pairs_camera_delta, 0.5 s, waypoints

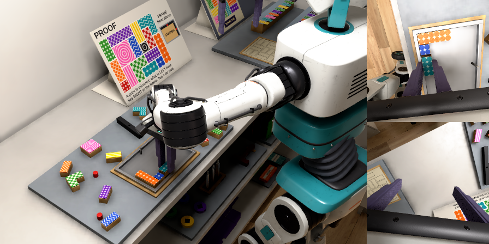R 199 -345 1569, -1 77 64, -92 24 -30, 128. L -51 131 1314, 0 77 64, -81 -37 45, 23. Base. Camera 992, 0 -77 -63

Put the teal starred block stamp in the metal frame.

R: position x=+0 y=+0 z=+0 | L: position x=+0 y=+9 z=+4 rotation rx=-0.5 ry=+0.0 rz=+0.1 grip=+15 | base forward=+0 left=+0 turn_left=+0.0
